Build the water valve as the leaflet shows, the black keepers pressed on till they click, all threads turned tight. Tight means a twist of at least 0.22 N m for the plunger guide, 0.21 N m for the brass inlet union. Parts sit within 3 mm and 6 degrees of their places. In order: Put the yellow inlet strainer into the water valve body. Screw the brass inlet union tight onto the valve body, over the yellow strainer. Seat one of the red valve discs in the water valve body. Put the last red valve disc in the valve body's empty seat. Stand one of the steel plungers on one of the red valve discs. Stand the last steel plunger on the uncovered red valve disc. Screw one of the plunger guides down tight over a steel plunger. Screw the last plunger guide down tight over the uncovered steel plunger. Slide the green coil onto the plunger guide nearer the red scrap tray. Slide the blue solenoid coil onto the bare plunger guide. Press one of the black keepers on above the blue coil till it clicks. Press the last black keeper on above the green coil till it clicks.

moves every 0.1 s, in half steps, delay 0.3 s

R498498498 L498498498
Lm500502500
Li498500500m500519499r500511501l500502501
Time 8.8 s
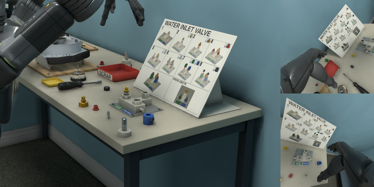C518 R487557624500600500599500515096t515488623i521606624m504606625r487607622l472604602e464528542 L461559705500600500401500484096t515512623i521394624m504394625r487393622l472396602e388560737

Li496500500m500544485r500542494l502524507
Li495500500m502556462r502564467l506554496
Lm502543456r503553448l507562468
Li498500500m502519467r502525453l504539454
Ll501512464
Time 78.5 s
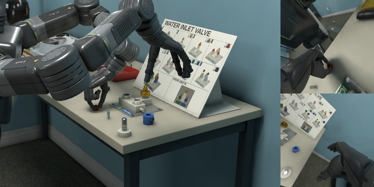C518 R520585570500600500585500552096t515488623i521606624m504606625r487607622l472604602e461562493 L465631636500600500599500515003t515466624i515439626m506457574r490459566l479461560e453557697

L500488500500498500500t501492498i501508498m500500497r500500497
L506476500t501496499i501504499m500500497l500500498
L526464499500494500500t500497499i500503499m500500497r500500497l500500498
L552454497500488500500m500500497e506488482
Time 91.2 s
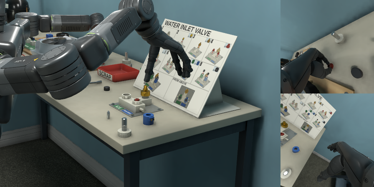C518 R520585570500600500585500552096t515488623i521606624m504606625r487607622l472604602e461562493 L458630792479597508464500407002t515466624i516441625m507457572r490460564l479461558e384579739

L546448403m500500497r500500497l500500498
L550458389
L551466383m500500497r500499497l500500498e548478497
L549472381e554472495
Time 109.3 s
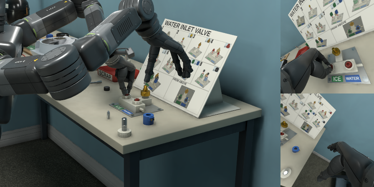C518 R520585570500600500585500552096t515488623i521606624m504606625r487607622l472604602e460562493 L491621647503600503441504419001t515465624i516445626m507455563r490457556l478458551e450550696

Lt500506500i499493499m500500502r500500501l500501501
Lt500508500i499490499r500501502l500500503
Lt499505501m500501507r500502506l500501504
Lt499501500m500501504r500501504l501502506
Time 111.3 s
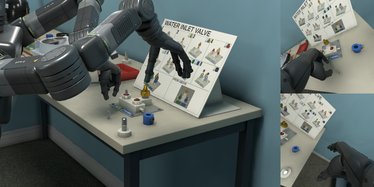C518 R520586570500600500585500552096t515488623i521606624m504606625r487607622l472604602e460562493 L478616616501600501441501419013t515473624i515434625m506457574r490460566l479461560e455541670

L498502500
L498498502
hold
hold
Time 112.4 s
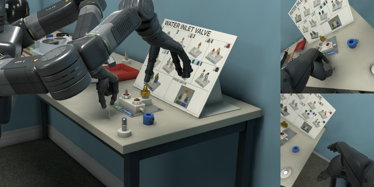C518 R520585570500600500585500552096t515488623i521606624m504606625r487607622l472604602e461562493 L477622614500600500441500419013t515473624i515434625m506457574r490460566l479461560e458545666

hold
L498502502
hold
hold
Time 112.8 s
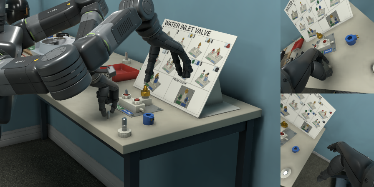C518 R520585570500600500585500552096t515488623i521606624m504606625r487607622l472604602e460562493 L477629614500600500441500419013t515473624i515434625m506457574r490460566l479461560e460548664

Lt500497500i500501500
Lt500495500i500504500
hold
Lt500496500i500504500
Lt500496500i500504500
Lt500496500i500504500
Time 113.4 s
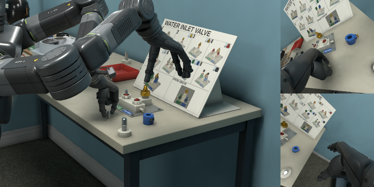C518 R520585570500600500585500552096t515488623i521606624m504606625r487607622l472604602e461562493 L477630614500600500441500419010t515471624i515434625m506457574r490460566l479461560e460549664

Lt500496500i500504500
Lt500496500i501504500
Lt500496500i501504500
Lt500498499i500502499
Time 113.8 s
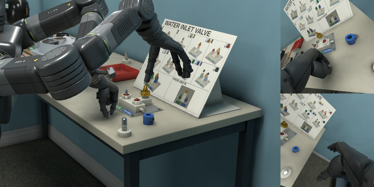C518 R520585570500600500585500552096t515488623i521606624m504606625r487607622l472604602e461562493 L477630614500600500441500419003t515466624i516440625m506457574r490460566l479461560e460549664

Lt501493497i501507497m500500498r500500499l500500498
Lt501488495i502512495m500500497r500500497l500500497
L498496502t501486495i502513495l501500497
L500484502m500500497r500500497l501499497
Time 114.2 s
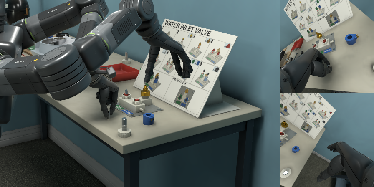C518 R520585570500600500585500552096t515488623i521606624m504606625r487607622l472604602e461562493 L477630614500600500441500419000t515464625i516442626m506457574r490460566l479461560e460549664

L506470508t502488496m500500497r500500497
L529454523m500500497l500500498
L551444543m500500497r500500497l500500498
L573442560
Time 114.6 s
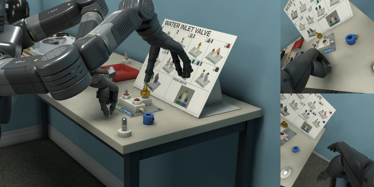C518 R520585570500600500585500552096t515488623i521606624m504606625r487607622l472604602e461562493 L477629614500600500441500419000t515463624i516443625m506456571r490460563l479461556e460548664

L581450566i502512496m500500497r500499497l500499498e479486556
L573468560500500500500e485494542
L555486545m500500497l500499498e495504524
L533502529m500500497r499499498
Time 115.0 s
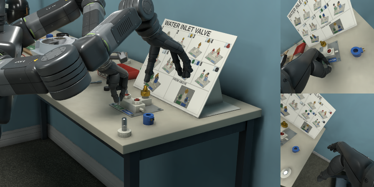C518 R520585570500600500585500552096t515488623i521606624m504606625r487607622l472604602e461562493 L487618622500600500441500419000t515463624i516443625m506456568r491460559l479460554e456544674

L514514514
L504512506
Lt502487496m500499499r500498499l500499499
hold
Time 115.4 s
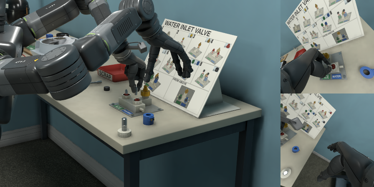C518 R520585570500600500585500552096t515488623i521606624m504606625r487607622l472604602e460562493 L500615631499600500441499419000t515463624i516443625m506456565r490459557l479459552e454544680

hold
hold
hold
hold
L496498502
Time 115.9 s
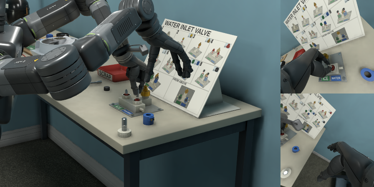C518 R520585570500600500585500552096t515488623i521606624m504606625r487607622l472604602e460562493 L501616632500600500441500419000t515462624i516443625m506455563r490457556l478458551e455545681

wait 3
L496498502504500498500
L496500502508500496500
L496502500506500496500
L496504500
L498506502
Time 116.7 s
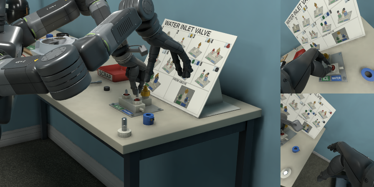C518 R520585570500600500585500552096t515488623i521606624m504606625r487607622l472604602e460562493 L500616632500600501441501419000t515462624i516443625m506455563r490457556l478458551e455545680

L498508502
hold
hold
hold
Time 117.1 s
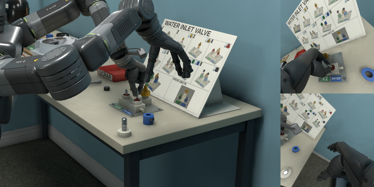C518 R520585570500600500585500552096t515488623i521606624m504606625r487607622l472604602e460562493 L500618632502600504441504419000t515462624i516443625m506455563r490457556l478458551e455545679

L498508502
L498518502
L496516502
hold
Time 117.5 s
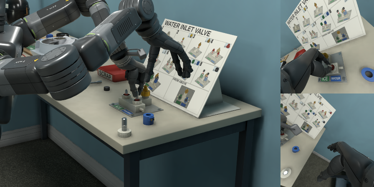C518 R520585570500600500585500552096t515488623i521606624m504606625r487607622l472604602e460562493 L500618632502600504441504419000t515462624i516443625m506455563r490457556l478458551e456546679

hold
L498500502
Lt501490497i501509497
Lt500497499i500503499
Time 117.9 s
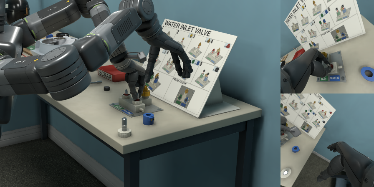C518 R520586570500600500585500552096t515488623i521606624m504606625r487607622l472604602e461562493 L500621632502600503441504419000t516463624i516443625m506455563r490457556l478458551e456547679

Lt500501500i500499500
Lt500501500i500499500
Lt500502500i500498500
Lt500502500i500498500
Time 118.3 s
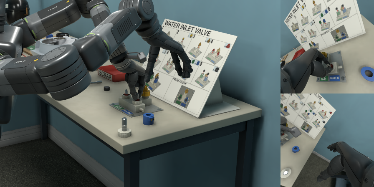C518 R520585570500600500585500552096t515488623i521606624m504606625r487607622l472604602e460562493 L500621632502600503441504419000t516463624i516442625m506455563r490457556l478458551e456547679

Lt500506500i499494500m500500502r500501501l500501501
Lt500506500m500499504r500501502
Lm500501506r500502506l501502505
Lm500503506r500501504l501501504
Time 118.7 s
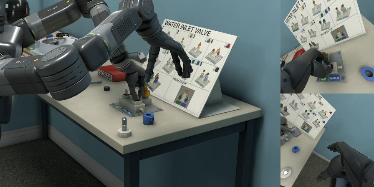C518 R520585570500600500585500552096t515488623i521606624m504606625r487607622l472604602e460562493 L500621632502600503441504419002t515465624i516440625m506455563r490457556l478458551e456547679

Lm500501506r500503504l501502504
Lm500500505r500501505l500501505
L498496502
L498486502
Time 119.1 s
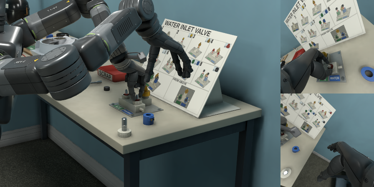C518 R520585570500600500585500552096t515488623i521606624m504606625r487607622l472604602e460562493 L500621632502600503441504419010t515471624i515435625m507457569r490459561l479460555e456547679

L498472502m500500501r500500502
L498458502r500500501
L498450500e486474502
L498454502e486474500
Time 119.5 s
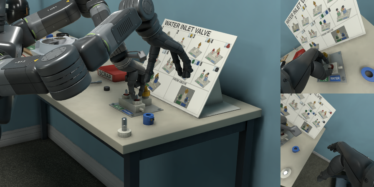C518 R520585570500600500585500552096t515488623i521606624m504606625r487607622l472604602e460562493 L500619632502600504441504419011t515471624i515435625m507456573r490460565l478461559e456547679

L496468502
L498484502
hold
hold
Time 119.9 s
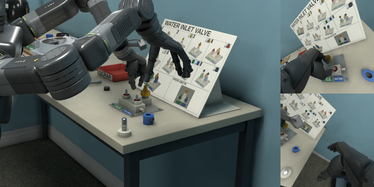C518 R520585570500600500585500552096t515488623i521606624m504606625r487607622l472604602e460562493 L500610632502600503441504419010t515471624i515435625m507457574r490460566l478461559e453542679

hold
Lt500501500
Lt499505501i500494501m499500504
Lt499517502i500481502m499496522
Lt500530501i505468501m498473544
Lt500534498i506468498m498451546
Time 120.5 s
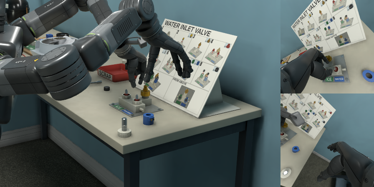C518 R520585570500600500585500552096t515488623i521606624m504606625r487607622l472604602e460562493 L500609632502600503441504419011t515471624i515435625m507457574r490460566l478461559e453541680

Lt501526497i508478497m500447529
Li505490497m502460509
Lm502479500
hold
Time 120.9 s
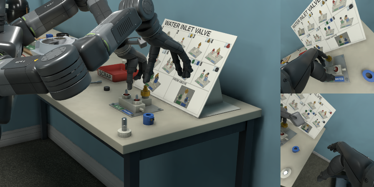C518 R520585570500600500585500552096t515488623i521606624m504606625r487607622l472604602e460562493 L500609632502600503441504419063t515498626i519404627m504435617r490460566l478461559e453541680

R498496502 L498496504t500498501i500506501m501503500
R498486500 L496496514t500492501i500512501m500511500
R500470498 L495494530t500489501i500515501m500512500
R504446496 L493492560498498500500t500487501i500512500m500511500
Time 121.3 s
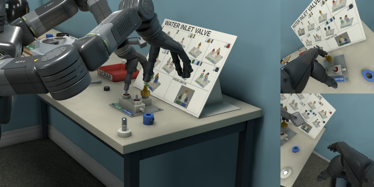C518 R520585570500600500585500552096t515488623i521606624m504606625r487607622l472604602e460562493 L500609632502600503441504419096t515512623i523395624m506394625r490460566l478461559e453541680

R506428494 L490490588i500512500m500512500
R506426494 L488488610500496500500i500510500m500512500e452498587
R504438494 L487488622500496500500t500497498i500505500m500510500e442500589
R504454492 L487488628500496500500t500492499i500503500m500505500e436508589
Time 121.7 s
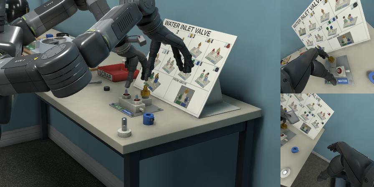C518 R521580569500600500586500552096t515488623i521606624m504606625r487607622l472604602e461560494 L500609639502600503441504419079t515502625i523410625m506406625r490460566l478461559e451541686

R502470492 L487490630500494500500t500490500m500503500e430516590
R500484498 L487492628500494500500t500497500i500504500m500503499e430522580
L487492628500494500500t500499500i500501500m500501500e428526574
L487494628500494500500t500499500m500501500e429528564
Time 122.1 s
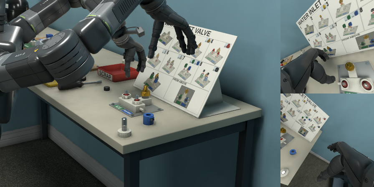C518 R522567567500600500585500552096t515488623i521606624m504606625r487607622l472604602e461554497 L498606663502600503444503418060t515494624i523419625m506419626r490460566l478461559e439542705

L487494628500494500500t500491500i500503500m500503500r500500499l501500499e429532558
L487494628500494500500t500498500i500499500m500499500r500499500l501500500e433534549
L489494626500492500500t500499500m500499500e439534541
L489496626500492500500r500500501e445532533
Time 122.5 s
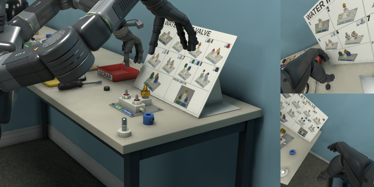C518 R523565567500600500585500552096t515488623i521606624m504606625r487607622l472604602e461554498 L496605691501600502447502415053t515489624i523421625m506421625r490460566l478461559e423547721

L487498626500494500500e449542531
L487496624500494500500e457546527
L487498626500494500500e460538521
L487500626502494500500e472524513
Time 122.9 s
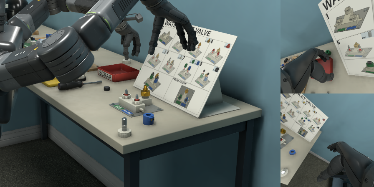C518 R522565567500600500585500552096t515488623i521606624m504606625r487607622l472604602e461554498 L494605718501600501452501413050t515486625i523420625m506421625r490459566l479461559e410554731

L487500626502494500500e476516509
L489502626500494500500
L489504626500494500500
L489506626502494498500
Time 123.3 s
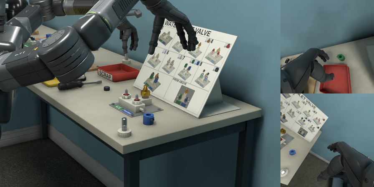C518 R522565567500600500585500552096t515488623i521606624m504606625r487607622l472604602e462554498 L491605745500600501455501411051t515486625i523420625m506421625r490460566l479461559e401562735

L489506624502494498500
L489512622500494500500e534498491
L491516614500496500500
L494518590502496498500
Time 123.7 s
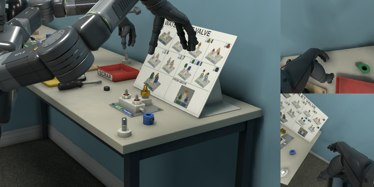C518 R523565567500600500585500552096t515488623i521606624m504606625r487607622l472604602e462554498 L489607772500600500459500409051t515486625i523420625m506421625r490460566l479461559e400565736

L495522564502496498500
L499520536502496500500
L498516518
L500508504
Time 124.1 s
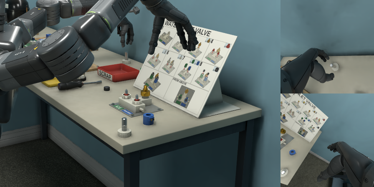C518 R523565567500600500585500552096t515488623i521606624m504606625r487607622l472604602e461554498 L487611797500600499462499407051t515486625i523420625m506421625r490460566l479461559e409566734

hold
hold
hold
hold
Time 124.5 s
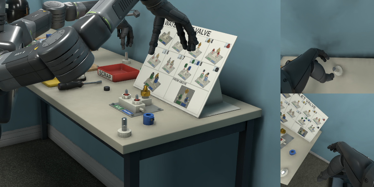C518 R523565567500600500585500552096t515488623i521606624m504606625r487607622l472604602e461554498 L487615802499600500464500407051t515486625i523420625m506421625r490460566l479461559e413568733

R500498496 L500496496
L500496494
hold
R498500496
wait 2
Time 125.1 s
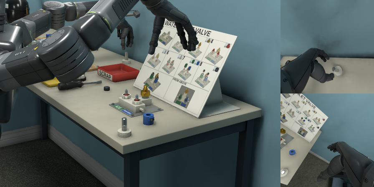C518 R523565567500600500585500552096t515488623i521606624m504606625r487607622l472604602e461554498 L487615802500600500464500407051t515486625i523420625m506421625r490460566l479461559e413568733

L498510492
L500524488
L500540486
L500548484500500498500
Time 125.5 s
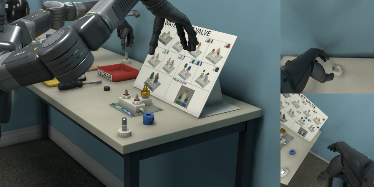C518 R523565567500600500585500552096t515488623i521606624m504606625r487607622l472604602e461554498 L487615802500600500464500407051t515486625i523420625m506421625r490460566l479461559e413568733

L498552488
L498548494
L498534496
L498522498e508502500
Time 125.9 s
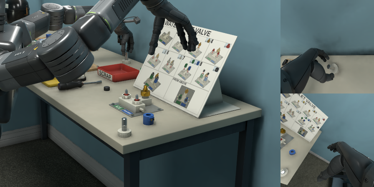C518 R523565567500600500585500552096t515488623i521606624m504606625r487607622l472604602e461554498 L487623800500600500464500407051t515486625i523420625m506421625r490460566l479461559e411571734

L498508498
hold
hold
hold
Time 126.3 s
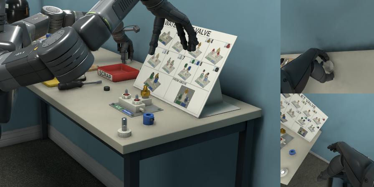C518 R523565567500600500585500552096t515488623i521606624m504606625r487607622l472604602e461554498 L487632799500600500464500407051t515486625i523420625m506421625r490460566l479461559e411573735

hold
L500496498
Lt500494500i500505500m500505500
hold
Li500505500m500505500
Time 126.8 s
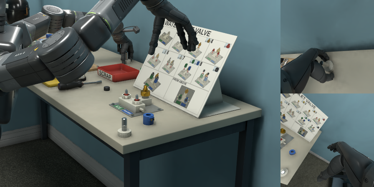C518 R523565567500600500585500552096t515488623i521606624m504606625r487607622l472604602e462554498 L487632799500600500464500407051t515486625i523420625m506421625r490460566l479461559e411573735

Lt500496500i500505500m500505500
Lt500496500i500505500m500505500
Lt500496500i500505500m500505500
Lt500499500i501500500m500501500
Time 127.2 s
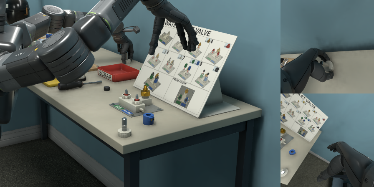C518 R523565567500600500585500552096t515488623i521606624m504606625r487607622l472604602e462554498 L487632799500600500464500407041t515481625i523424625m506425625r490460566l479461559e411573735

Lt500493498i500502499m500503499r500500499l500500499
Lt501486497i499505499m500505498r500500497l500500498
Lt501481495i499508498m500508497l500500497
L498490496t501483496r500500497
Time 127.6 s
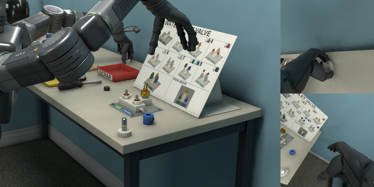C518 R523565567500600500585500552096t515488623i521606624m504606625r487607622l472604602e462554498 L487632799500600500464500407037t515480625i524428626m506428626r490460566l479461559e411573735

L498478496i499509498m500509497r500500497l501499497
L500456484r500500497
L499436464r500500497l501499498
L501424438r500500497l500500498
